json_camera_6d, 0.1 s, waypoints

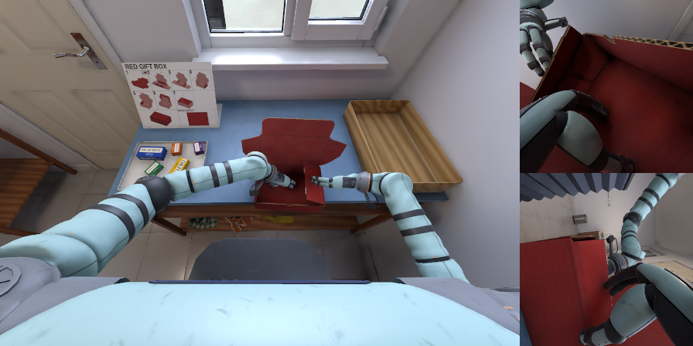R 224 26 624, -41 -12 90, -91 -2 -42, 62, tips 13 3 104, 17 78 105, 3 77 105. L 85 56 701, 3 34 94, -100 -7 6, 64, tips 13 -1 104, 18 -79 105, 3 -75 105. Base. Head 0 56. Camera 1410, 0 -50 -87
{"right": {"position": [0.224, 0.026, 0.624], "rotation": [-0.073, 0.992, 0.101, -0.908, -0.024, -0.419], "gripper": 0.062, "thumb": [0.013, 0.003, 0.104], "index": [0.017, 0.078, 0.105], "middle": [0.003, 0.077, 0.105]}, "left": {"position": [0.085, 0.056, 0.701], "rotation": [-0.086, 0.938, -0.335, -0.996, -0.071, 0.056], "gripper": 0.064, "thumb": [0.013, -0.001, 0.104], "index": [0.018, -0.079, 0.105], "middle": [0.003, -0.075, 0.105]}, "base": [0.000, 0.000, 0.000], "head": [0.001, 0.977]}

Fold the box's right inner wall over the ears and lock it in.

{"right": {"position": [0.217, 0.023, 0.636], "rotation": [-0.073, 0.992, 0.107, -0.899, -0.020, -0.437], "gripper": 0.063, "thumb": [0.013, 0.004, 0.104], "index": [0.018, 0.081, 0.105], "middle": [0.003, 0.076, 0.106]}, "left": {"position": [0.082, 0.061, 0.710], "rotation": [-0.091, 0.939, -0.332, -0.996, -0.079, 0.047], "gripper": 0.050, "thumb": [0.017, -0.007, 0.105], "index": [0.019, -0.069, 0.107], "middle": [0.003, -0.076, 0.105]}, "base": [0.000, 0.000, 0.000], "head": [0.007, 0.974]}
